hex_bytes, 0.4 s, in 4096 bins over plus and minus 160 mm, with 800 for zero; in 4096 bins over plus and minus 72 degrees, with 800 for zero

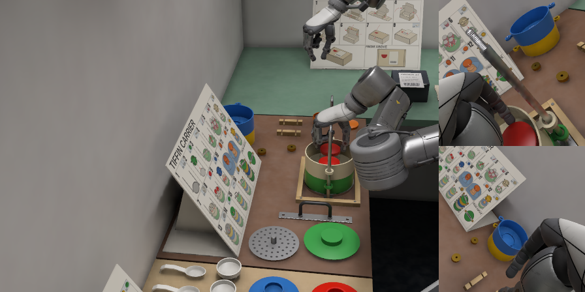R 255 687 1587, -1 100 0, -97 -1 -24, 6, tips 16 34 135, 17 66 135, 7 47 80, -11 44 72. L 247 848 1327, -2 100 0, 98 2 -20, 37, tips 12 -9 134, 16 -78 136, 7 -47 77, -11 -44 69. Base. Camera 950, -4 53 85, 100 7 0

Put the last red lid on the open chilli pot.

800800800800800800F0F8008008008008008008008008008008008007F880E7DD8008008009FA80283D8017FD7C180C800800800800800800800800800
